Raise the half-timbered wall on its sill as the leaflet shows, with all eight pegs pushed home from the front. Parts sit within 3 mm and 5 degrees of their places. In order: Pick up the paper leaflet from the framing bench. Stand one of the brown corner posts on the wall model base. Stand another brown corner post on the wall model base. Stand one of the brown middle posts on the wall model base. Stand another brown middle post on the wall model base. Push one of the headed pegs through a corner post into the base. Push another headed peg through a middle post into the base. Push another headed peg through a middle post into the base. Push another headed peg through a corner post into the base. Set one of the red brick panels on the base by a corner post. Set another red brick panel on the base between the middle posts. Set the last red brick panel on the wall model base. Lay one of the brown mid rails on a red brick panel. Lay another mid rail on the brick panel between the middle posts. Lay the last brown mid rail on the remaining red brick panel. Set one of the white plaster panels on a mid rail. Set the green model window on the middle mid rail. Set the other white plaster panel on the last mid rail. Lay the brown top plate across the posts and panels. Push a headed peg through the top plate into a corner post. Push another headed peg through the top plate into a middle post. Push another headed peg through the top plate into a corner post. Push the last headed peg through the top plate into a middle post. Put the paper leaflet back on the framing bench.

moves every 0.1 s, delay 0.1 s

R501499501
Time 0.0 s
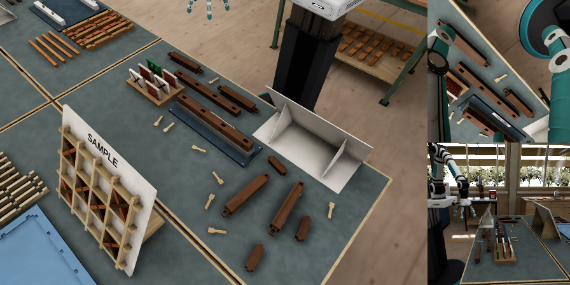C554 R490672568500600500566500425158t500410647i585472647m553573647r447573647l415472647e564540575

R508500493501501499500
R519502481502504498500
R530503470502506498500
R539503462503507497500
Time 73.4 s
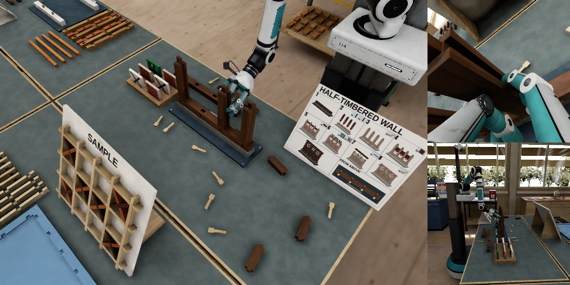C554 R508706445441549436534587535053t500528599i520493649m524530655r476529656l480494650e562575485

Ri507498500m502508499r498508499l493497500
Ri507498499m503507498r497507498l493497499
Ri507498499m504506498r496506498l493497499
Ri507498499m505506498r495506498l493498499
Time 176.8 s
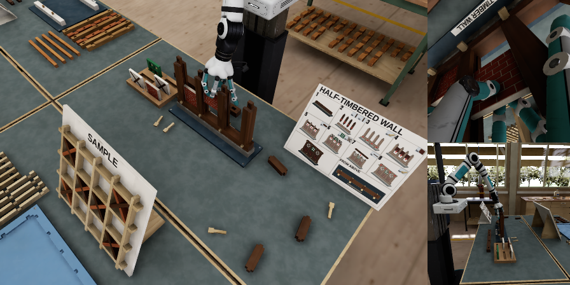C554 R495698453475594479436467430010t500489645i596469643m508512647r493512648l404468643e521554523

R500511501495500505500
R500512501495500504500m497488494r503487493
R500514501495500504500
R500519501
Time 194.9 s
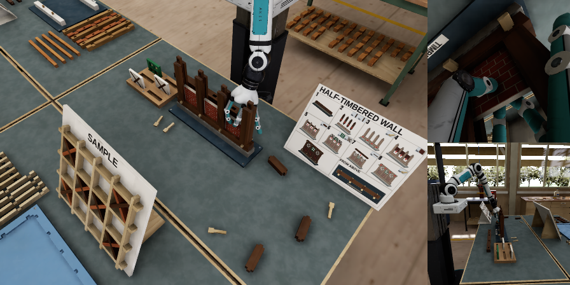C554 R517715433471590467438456435024t500482645i598468641m512517647r489517647l404468642e534572507

R501489503t500500501i511496491m500499500l489497491
R503473505i510497492
R511461514i507498494l493497494
R521457526l496499496
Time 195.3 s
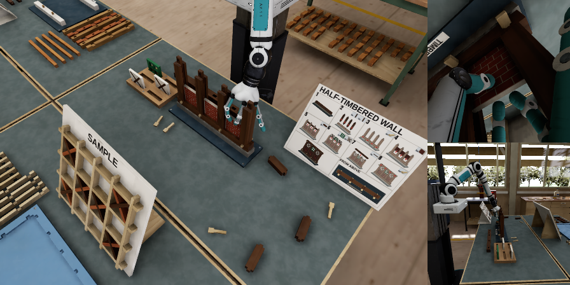C554 R518710433471590467439456435029t500478646i608465634m513518647r486518647l391465633e534568510

R524457528i503499497l498499498
R520459523i503499497l498499498
R511467514l497499497
R504476506i503499497l498500498
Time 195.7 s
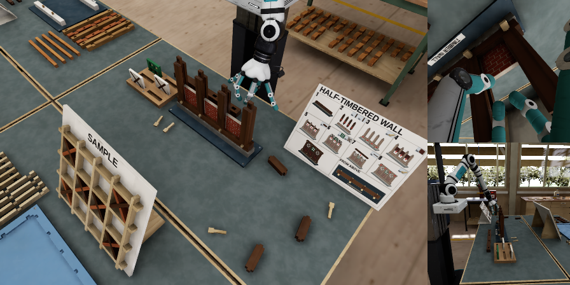C554 R527691443471590466439456435028t500478646i610464632m513518647r487518647l389464631e538553524

R500486502l499500499
Rl498499498
hold
R500499501l498499498
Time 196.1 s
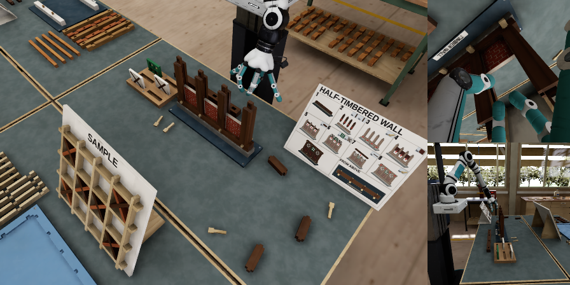C554 R528685444471590467438456435028t500478646i611464631m513518647r487518647l389464631e538549529

Rt500497500i505498495m501502500r499502500l497499497
Rt500493500m504506499r495506499
Rr495507499
Rm505507500r495508500
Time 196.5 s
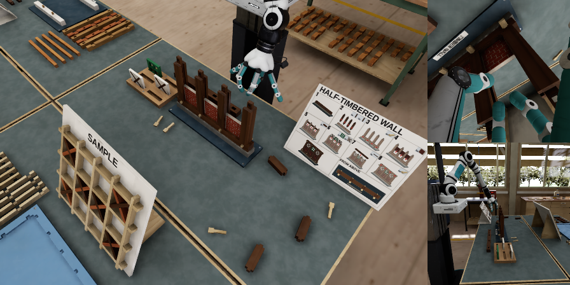C554 R528685444471590467438456435033t500475646i614463628m514520646r485520646l385463627e538549529

Rm506508501r495507501
hold
hold
hold
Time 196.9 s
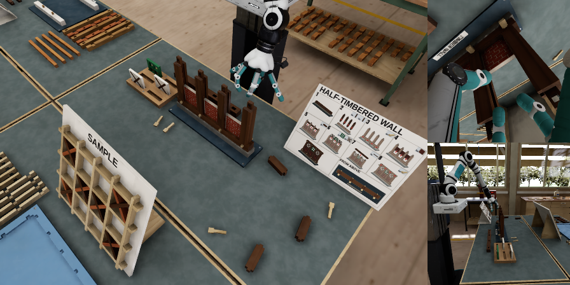C554 R528685444471590467438456435050t500471646i616462626m520528647r479528646l385462627e538549529

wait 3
R500498501
Re500504504
Re499507507
Re499509509
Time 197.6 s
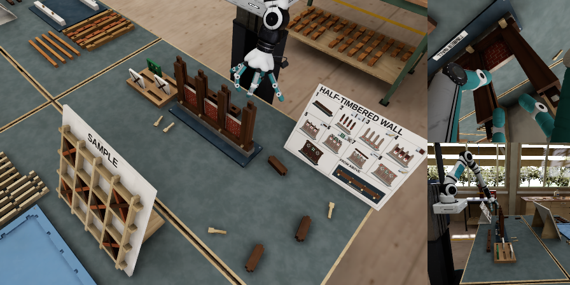C554 R528685444471590467439456435052t500471646i616462626m522530647r479529647l385462627e538549529

Re499510511
Re499511511
Re499512511
Re499512511
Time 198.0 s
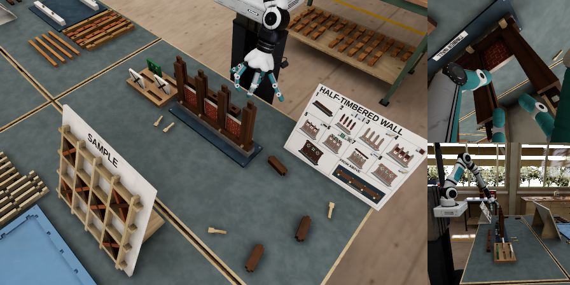C554 R528685444471590467439456435052t500471646i616462626m522530647r479529647l385462627e538554534

Re499512510
Re499510507
R500499501e500508505
Re500505502
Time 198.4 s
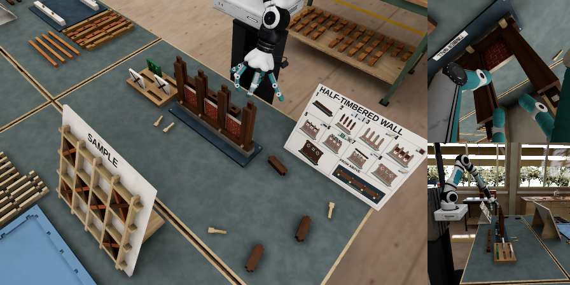C554 R528684444471590467438456435052t500471646i616462626m522530647r479529647l385462627e537558539

hold
hold
hold
R502499501
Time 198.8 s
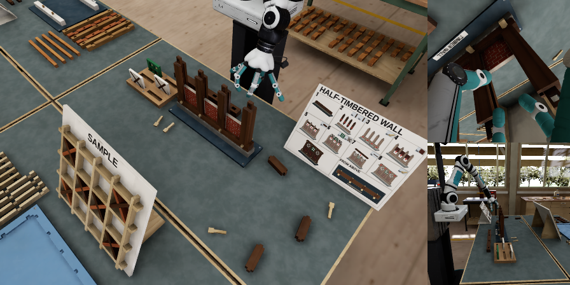C554 R528684444471590467438456435052t500471646i616462626m522530647r479529647l385462627e537559540

R513496495502498500500
R527492487504494500500
R536493476504488503500
R539497467504484506500
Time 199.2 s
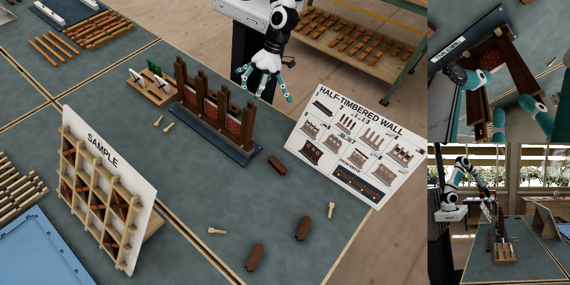C554 R536682440472591469443458429052t500471646i616462626m522530647r479529647l385462627e539560538

R534508461505487507500
R527520459505493507500
R518535466506505502500
R512546475506516497500
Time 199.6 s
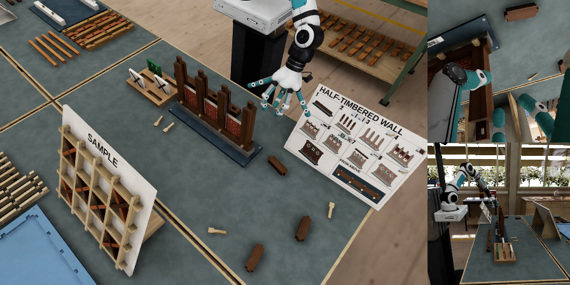C554 R550689422468590472458460418052t500471646i616462626m522530647r479529647l385462627e547572524

R509551482505521493500
R511552484503521490500
R512550481500516490500
R513548477498510491500
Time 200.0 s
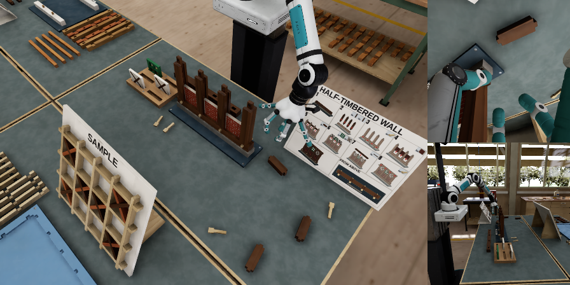C554 R555712414472595489432472433052t500471646i616462626m522530647r479529647l385462627e551594506

R511543478497507492500
R508538481497506493500
R505530488497505495500
R502522494498504497500
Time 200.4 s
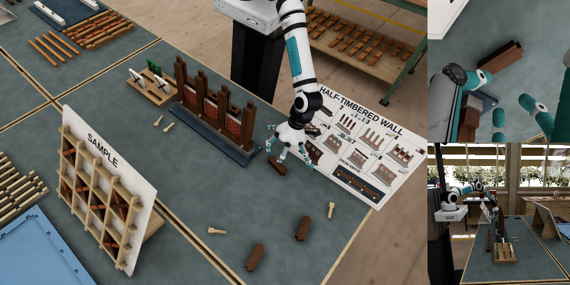C554 R560730404481598489422478442052t500471646i616462626m522530647r479529647l385462627e552615498

R501514498
R500509501
hold
R500500501
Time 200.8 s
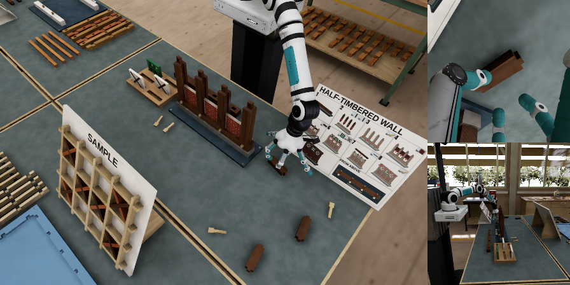C554 R560737403482598488420479444052t500471646i616462626m522530647r479529647l385462627e552622496

hold
hold
R500506501500500499500
R500515501
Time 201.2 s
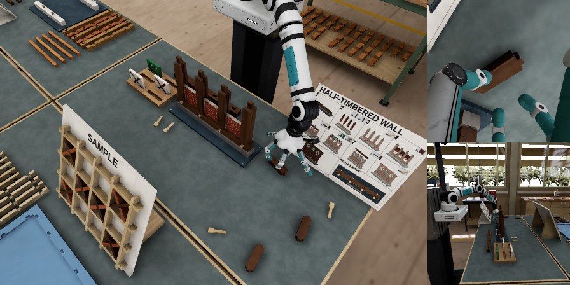C554 R560737403483598488420479444052t500471646i616462626m522530647r479529647l385462627e552622496

R500520502
R500519501499501500500
R500514502
R500508501
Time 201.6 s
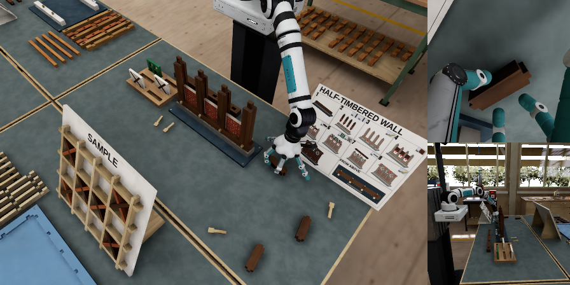C554 R560746403483598488419479445052t500471646i616462626m522530647r479529647l385462627e552629495

R500503502
hold
hold
Rm494492500r505493501
Rm496494501r504494501
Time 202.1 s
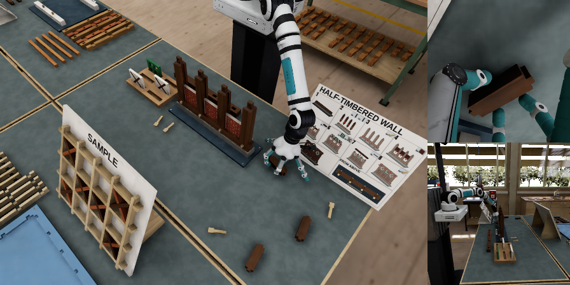C554 R560748403483598488419479445052t500472646i616462626m522530647r479529647l385462627e552631495

Rt500512500m496494501r504494501
Rt500510502m496494501r505494501
Rt500511502m495494501r505494501
Rt500506500m495494501r505494501
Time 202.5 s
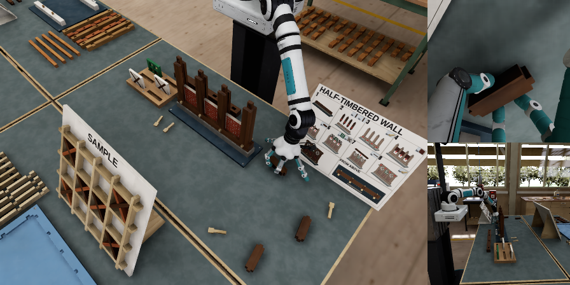C554 R560748403483598488419479445036t500479647i616462626m517523648r483523648l385462627e552631495

Rt500506497m496493500r504493500
Rt500504494m495491498r505490498
Rt500498495m496490497
Rt500498495r503491497
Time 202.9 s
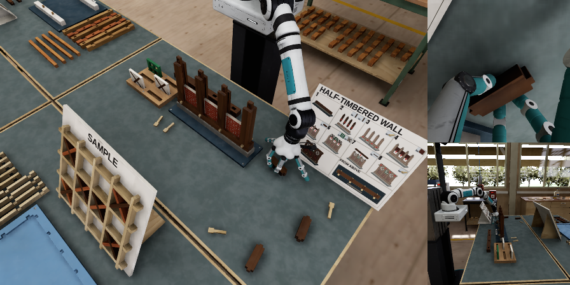C554 R560747403483598488419479445032t500479648i616462626m514522651r486522651l385462627e552631495

Rt500503494m499493498r501493498
hold
R500496501
R500482501
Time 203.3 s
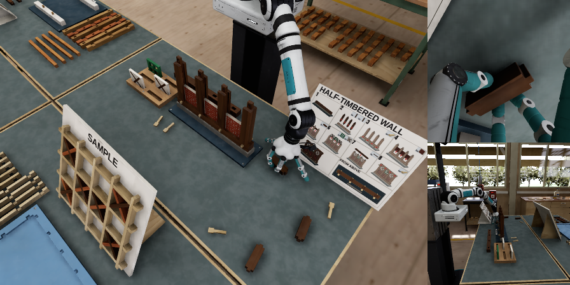C554 R560748403483598488419479445029t500475644i616462626m513517650r487517650l385462627e552631495

R499466502
R495452505502499500500
R491445510504498501500
R489442511504498501500
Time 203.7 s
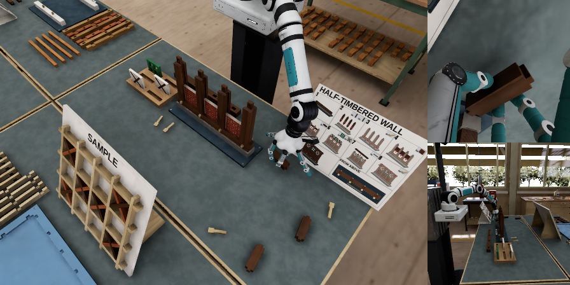C554 R559735404483598489420480444029t500475644i616462626m513517650r487517650l385462627e551620496

R489442511503498502500
R489443512503498502500
R489443513503499502500
R489443514503499502500
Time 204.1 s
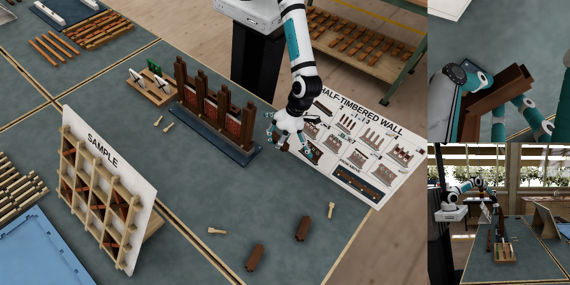C554 R555710408481598492422480440029t500475644i616462626m513517650r487517650l385462627e548601502

R488443516502498502500
R485444518502497502500
R482446519501497502500
R475450519500497501500
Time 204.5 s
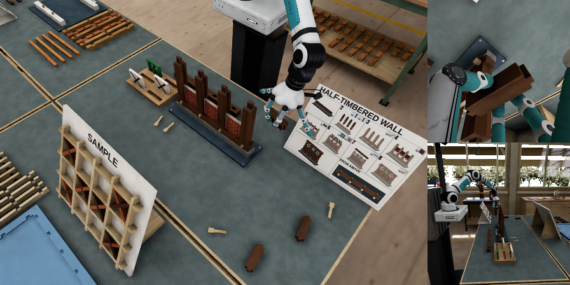C554 R549686415479598494425480437029t500475644i616462626m513517650r487517650l385462627e545585511

R468456520499496501500
R458469520498494499500
R451482520497493497500
R452493520496495497500
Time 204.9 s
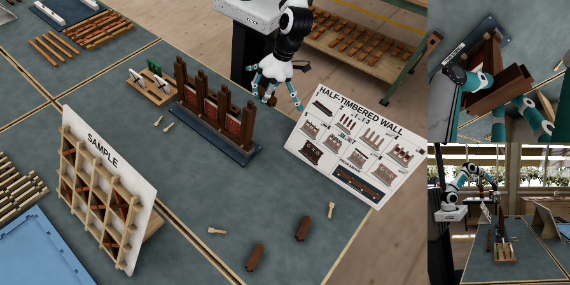C554 R535668423479597491429478433029t500475644i616462626m513517650r487517650l385462627e538570524

R459500520496496497500
R472505518497497497500
R484506513
R494507507500499500500
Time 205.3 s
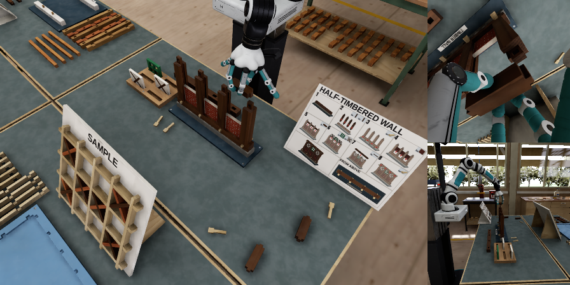C554 R518668430485598484433478429029t500475643i616462626m513517650r487517650l385462627e530563533

R499507503
R500505502500500500500
hold
hold
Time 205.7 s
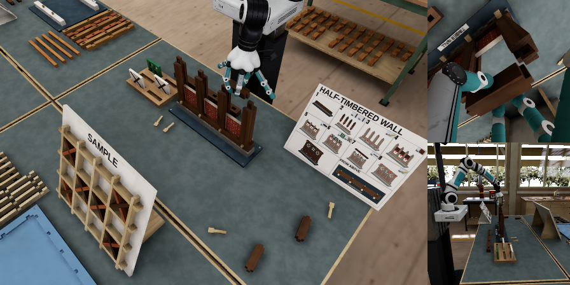C554 R517671432485598484434478428029t500475643i616462626m513517650r487517650l385462627e530563533

hold
R500500502496500503500
R501503503493501506500
R501510503
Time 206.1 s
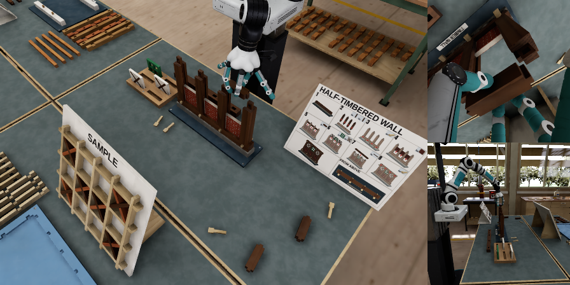C554 R516672432484597482434475429029t500475643i616462626m513517650r487517650l385462627e530563534

R501517502
R499517501
R499512502
R500508502
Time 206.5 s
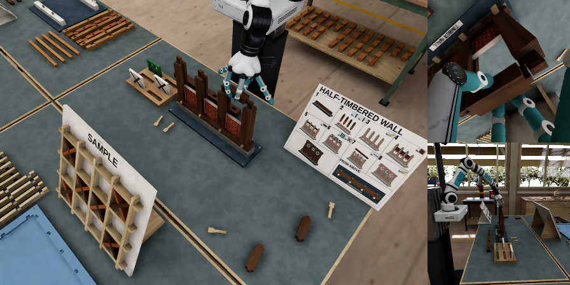C554 R517678432480596478434471431029t500475643i616462626m513517650r487517650l385462627e531564532

R500508502
R500511502
R500514502
R500520501499500500500
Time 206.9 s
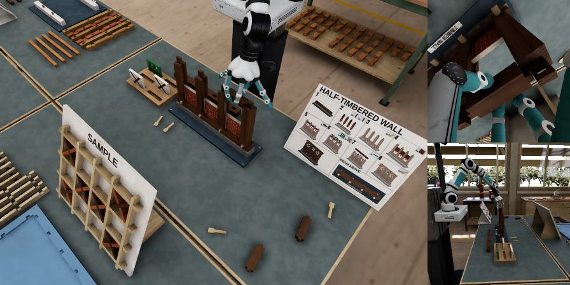C554 R516683432480596478434471430029t500475643i616462626m513517650r487517650l385462627e531565530

R500525502
R500530502
R500532501
R500530501
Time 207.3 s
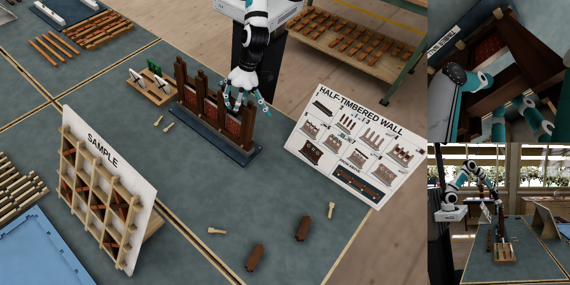C554 R516694432480595478434470431029t500475643i616462626m513517650r487517650l385462627e531569525

R500524502
R500516502
R500509502
R500505502
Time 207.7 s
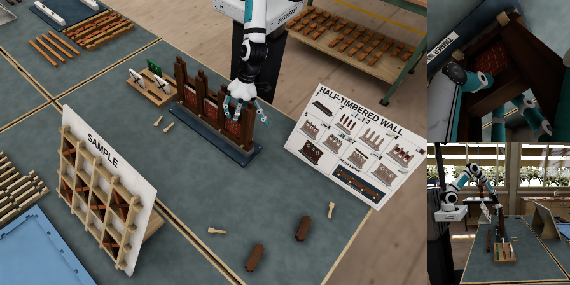C554 R516705432480595478434470431029t500475643i616462626m513517650r487517650l385462627e530574519

R500504502
hold
hold
hold
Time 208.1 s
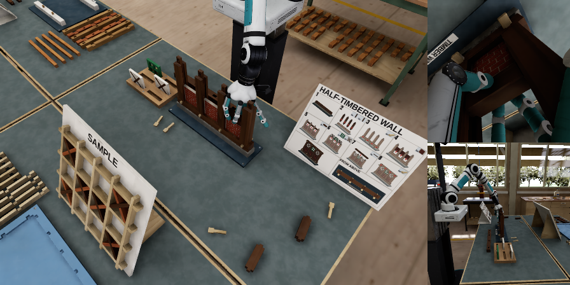C554 R517707432480595478434470431029t500475643i616462626m513517650r487517650l385462627e530575518

Rt500493506m505506500r495506500
Rt500492507
Rt500492506m504506499r496506499
Rt500498501m504507499r496506499
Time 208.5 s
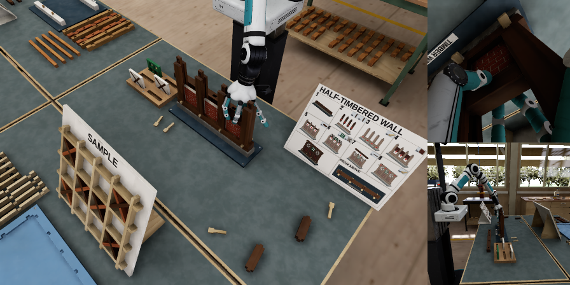C554 R517707432480595478434470431039t500470648i616462626m516520650r484520650l385462627e530575518

Rt500503498m504506499r496507499
Rt500504497m504506499r496506499
Rm502504498r498504498
Rr499502498
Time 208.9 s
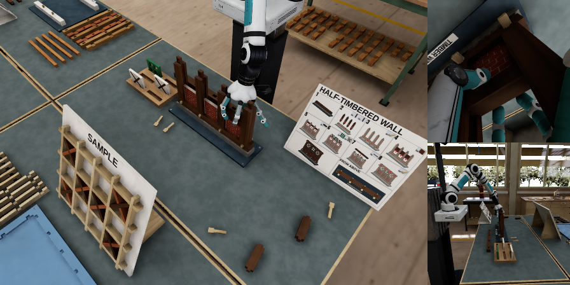C554 R517707432480595478434470431049t500470648i616462626m520527648r480527649l385462627e530575518

Rt500501499
hold
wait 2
R503484505
R508467510
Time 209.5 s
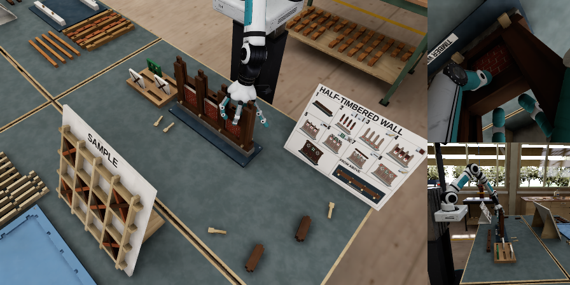C554 R517707432480595478434470431051t500472646i616462626m521529647r479529647l385462627e530575518

R517458520
R525456529
R525455535
R520455536
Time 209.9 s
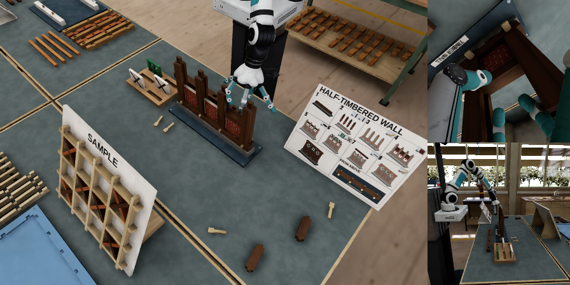C554 R524691440480595477435470431051t500472646i616462626m521530647r479529647l385462627e533564531

R511459533
R505465529501500500500
R502474522
R501483515
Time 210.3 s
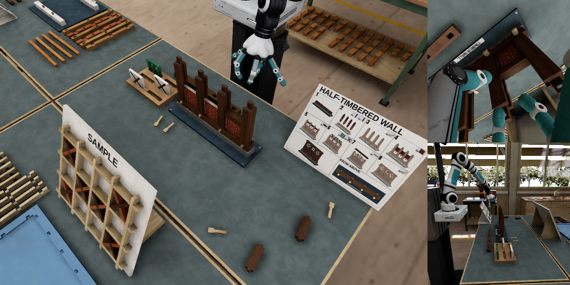C554 R529674454480595477435469431051t500472646i616462626m521530647r479529647l385462627e535554551

R500492507
hold
hold
hold
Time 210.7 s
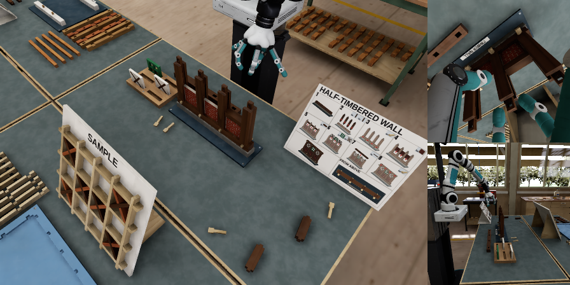C554 R530669457480595477435470430051t500472646i616462626m521530647r479529647l385462627e534553556

hold
B500502500
B501507500
B503514500
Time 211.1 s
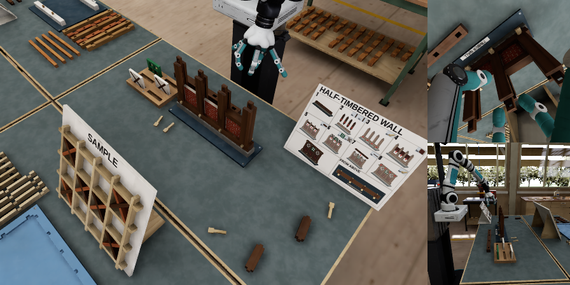C554 R530669457480595478435470431051t500472646i616462626m521530647r479529647l385462627e534553555

B505521500
B506529500
B507536500
B508542500
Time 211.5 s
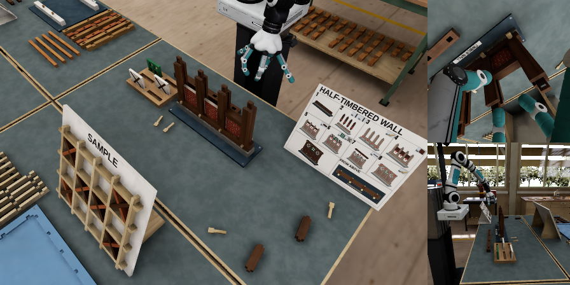C554 R536669448480595478435470431051t500472646i616462626m521530647r479529647l385462627e540553548

B509547501
R500499501 B510552501
B511557500
B512561500
